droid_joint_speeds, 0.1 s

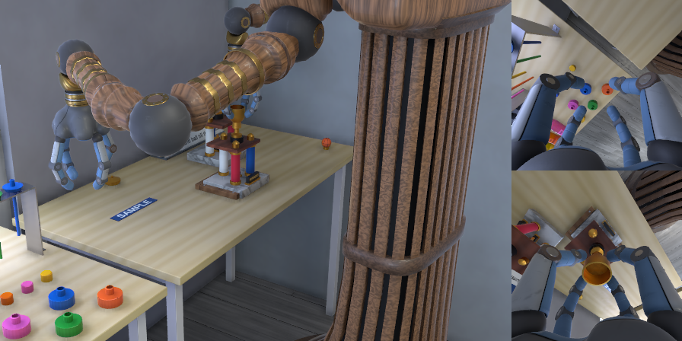R joints 42 89 -99 122 84 -83 -21, 557 -115 259, 0 0 -100, -19 98 0, 58, tips 0 -39 179, 38 0 179, 0 39 179, -39 0 179. L joints 100 77 -90 123 79 -97 112, 446 560 268, 0 0 -100, 0 -100 0, 69, tips 0 45 179, 44 0 179, 0 -44 179, -44 0 179. Torso joints 383. Base. Camera -778 1442 874, 58 -72 -37, -77 -63 2

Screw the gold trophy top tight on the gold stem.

[-0.02, 0.07, -0.07, -0.03, 0.04, 0.12, -1.83, 0.70, 0.000, 0.000, 0.000, 0.000, 0.000, 0.000, 0.000, 0.000, 0.000, 0.000, 0.000, 0.000, 0.00, -0.02, -0.03, -0.01, -0.03, 0.02, -0.01, 0.64, 0.000, 0.000, 0.000, 0.000, 0.000, 0.000, 0.000, 0.000, 0.000, 0.000, 0.000, 0.000, 0.018, 0.000, 0.000, 0.00]
